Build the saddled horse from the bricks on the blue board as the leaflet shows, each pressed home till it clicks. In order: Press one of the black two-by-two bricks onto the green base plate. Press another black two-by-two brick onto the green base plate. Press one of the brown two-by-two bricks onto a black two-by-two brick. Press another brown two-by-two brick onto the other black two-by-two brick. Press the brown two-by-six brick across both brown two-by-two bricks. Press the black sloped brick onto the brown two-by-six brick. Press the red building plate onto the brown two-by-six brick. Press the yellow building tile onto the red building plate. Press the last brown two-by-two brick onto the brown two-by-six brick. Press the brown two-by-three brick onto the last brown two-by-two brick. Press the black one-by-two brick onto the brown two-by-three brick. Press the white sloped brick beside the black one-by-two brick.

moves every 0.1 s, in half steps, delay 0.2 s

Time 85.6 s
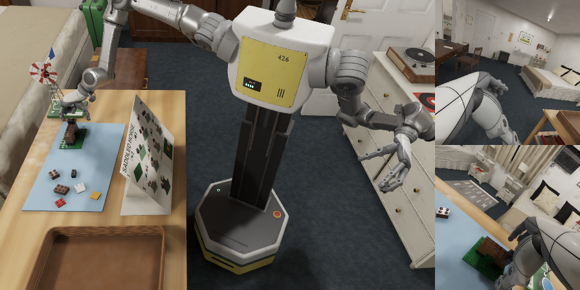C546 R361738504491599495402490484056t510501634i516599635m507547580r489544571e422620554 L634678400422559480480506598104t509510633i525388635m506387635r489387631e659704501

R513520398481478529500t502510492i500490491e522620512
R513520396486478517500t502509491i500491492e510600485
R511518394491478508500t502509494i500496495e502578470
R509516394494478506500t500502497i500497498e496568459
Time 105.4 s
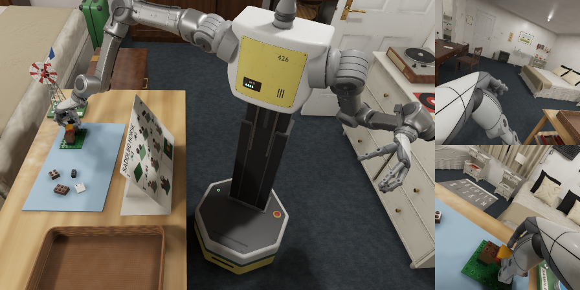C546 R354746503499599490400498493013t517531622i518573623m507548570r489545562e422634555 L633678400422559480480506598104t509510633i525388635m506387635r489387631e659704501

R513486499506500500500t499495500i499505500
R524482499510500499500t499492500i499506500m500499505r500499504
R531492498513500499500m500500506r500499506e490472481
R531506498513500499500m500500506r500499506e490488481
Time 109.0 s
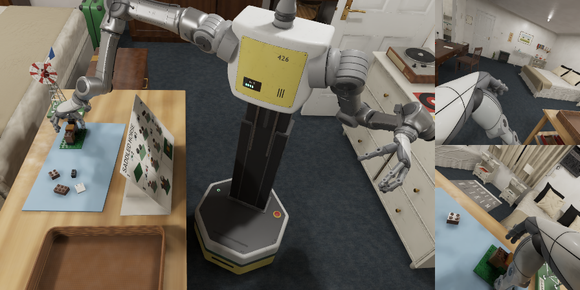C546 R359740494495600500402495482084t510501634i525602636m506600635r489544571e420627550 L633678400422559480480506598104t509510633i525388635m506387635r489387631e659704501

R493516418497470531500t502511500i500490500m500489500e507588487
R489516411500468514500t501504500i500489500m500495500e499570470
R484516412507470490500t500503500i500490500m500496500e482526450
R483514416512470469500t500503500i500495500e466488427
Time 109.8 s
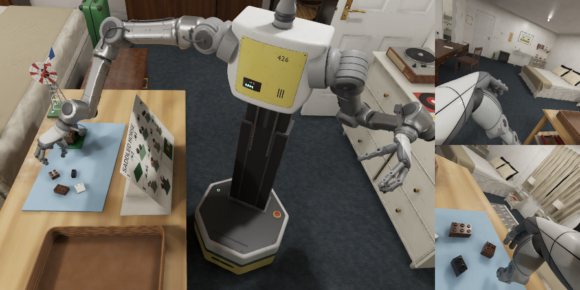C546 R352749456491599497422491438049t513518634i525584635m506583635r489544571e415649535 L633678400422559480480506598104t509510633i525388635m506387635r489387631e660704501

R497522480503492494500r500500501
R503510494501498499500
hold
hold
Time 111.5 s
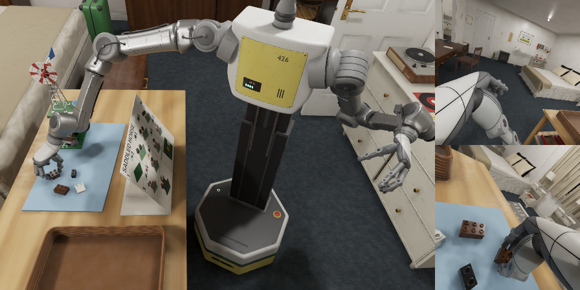C546 R351761448500600500428500431029t514525634i525571636m506571636r489543572e412655517 L633678400422559480480506598104t509510633i525388635m506387635r489387631e659704501

R503470506499502501500t503533488r500500497
R505450514497506506500t503533488i498483495r500500497
R509448538494516517500t503533488r500500497
R510454560490524527500t503533488r500500497
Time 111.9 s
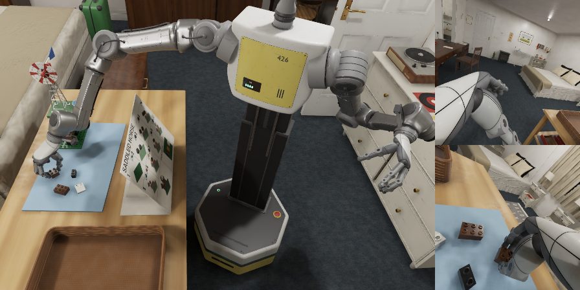C546 R351757448499600499427499432026t515528633i526570635m508570635r489543568e412653519 L633678399422559480480506598104t509510633i525388635m506387635r489387631e659704501

R510458574485530534500t503533488r500501497
R512464584483536537500t503533487m498484493r500501497
R510468591487540521500t504533487r500501497
R504466593494540494500t504533487
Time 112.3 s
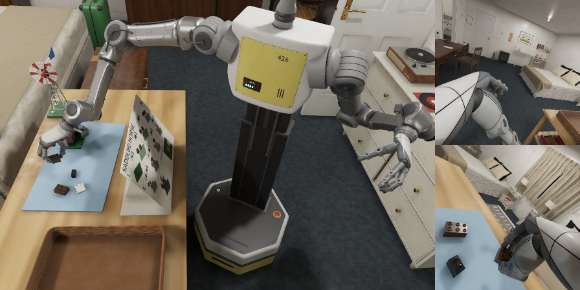C546 R352748461478597494418478448025t515528634i526570635m508570635r489544564e418654539 L633678400422559480480506598104t509510633i525388635m506387635r489387631e660704501

R502468591500540472500t504533488r500501498e486402514
R500472589502542459500t504533488i497483494e479382493
R500486581503538463500t504533488r499502499 Le500500500
R500504566503530477500t504533488
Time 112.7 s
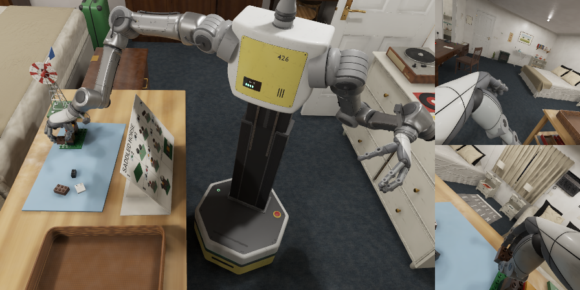C546 R353741482484599496404484476025t515529633i526570635m507570635r489545561e421645550 L633678400422559480480506598104t509510633i525388635m506387635r489387631e659704501

R502512542503520489500t504533488r500501500
R503504520t504533488
R504500504501502499500t504533488
R503498500t504533488m499484494
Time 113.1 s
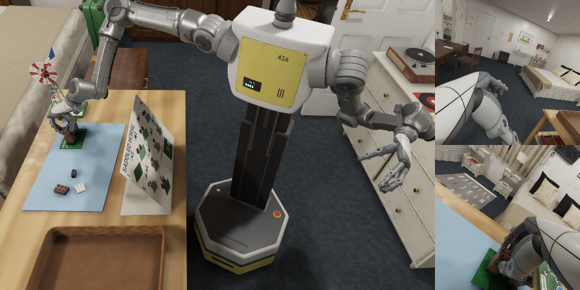C546 R354742494499600499400499495025t515529633i526570635m507570635r489547560e419633549 L633678400422559480480506598104t509510633i525388635m506387635r489387631e659704501

Rt504533488
Rt504533488
Rt504533488
R501498501t504533488
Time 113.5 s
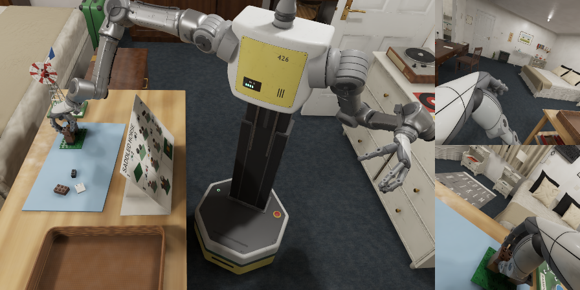C546 R354742494499600499400499495025t515529633i526570635m507570635r489547560e419633549 L633678400422559480480506598104t509510633i525388635m506387635r489387631e659704501

R500498503500498500500t504533488
R500500503t504533488
R501504504499498501500t504533488
R503508503t504533488
R501506501t504533488
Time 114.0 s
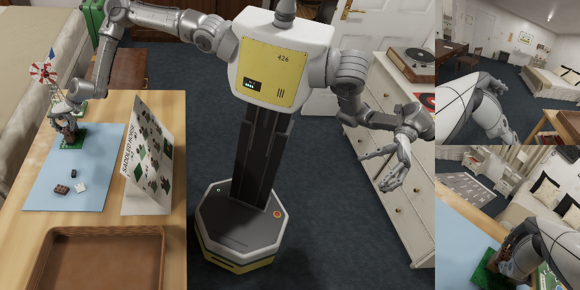C546 R353742494499600499400499494025t515529633i526570635m507570635r489547560e419633549 L633678400422559480480506598104t509510633i525388635m506387635r489387631e659704501

R500504500500500500500t504533488
R501506501t504533488
R501508501t504533488
R503510500t504533488
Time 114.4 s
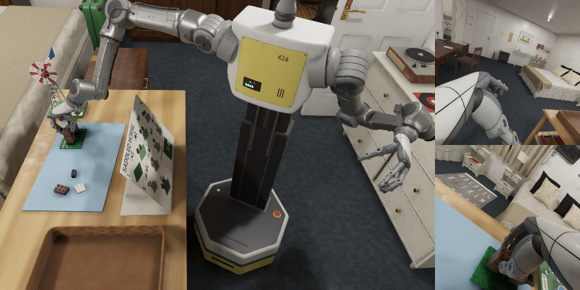C546 R353744495499600499400499493025t515529633i526570635m507570635r489547560e419635550 L633678400422559480480506598104t509510633i525388635m506387635r489387631e659704501

R503516500t504533488
R503522500t504533488
R501522501t504533488
Rt503533487
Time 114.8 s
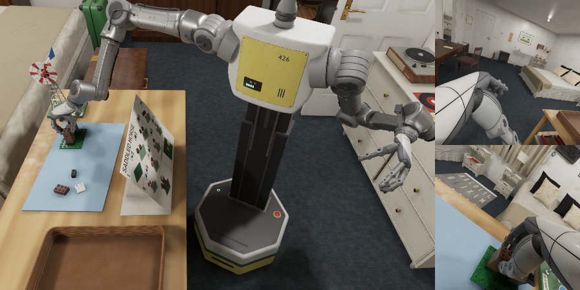C546 R353745495499600499400499493025t515529633i526570635m507570635r489547560e419637550 L634678400422559480480506598104t509510633i525388635m506387635r489387631e659704501

R501516501t503533487
R501510501t503533488
R503506500t503533488
R503506500t503533488
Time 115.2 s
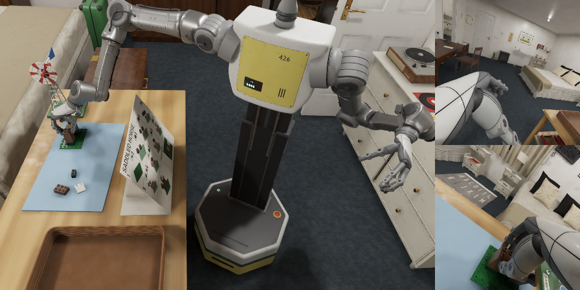C546 R353745495498600499400498493025t515528633i526570635m507570635r489547560e420637550 L634678400422559480480506598104t509510633i525388635m506387635r489387631e659704501

Rt503533487
Rt503533487
Rt503533488
R503504500t501517496i499492498m500492497
Rt500499500i500499500m500499500
Ri500501500m500501500
R503502500
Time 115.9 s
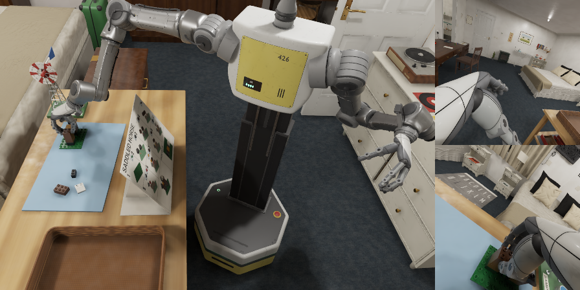C546 R353745495499600499400499493026t515528633i526570635m507570635r489547560e420637550 L634678400422559480480506598104t509510633i525388635m506387635r489387631e659704501

R503498500t500500499i500501500m500501500
hold
R504482496500498500500t499496500i500505500m500505500
R504460487500492503500t499493501i500509500m500509500r500498505
